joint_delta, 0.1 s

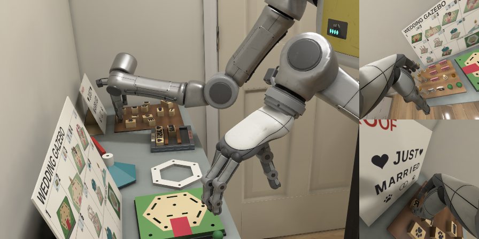R joints 28 13 43 69 -39 -79 59, 526 -673 36, 0 0 -100, -8 -100 0, 16, tips 15 28 134, 16 73 136, 7 47 80, -11 43 71. L joints 30 44 -39 135 25 -99 62, 552 199 218, 0 0 -100, -100 0 0, 104, tips 9 10 133, 25 -112 135, 6 -113 135, -11 -113 131. Torso joints 812. Base. Camera 866 688 596, -36 -84 -39, -91 41 -5

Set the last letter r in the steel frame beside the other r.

R500500500497500502502494t501503500i500494500m500500500r500501500 B500500500
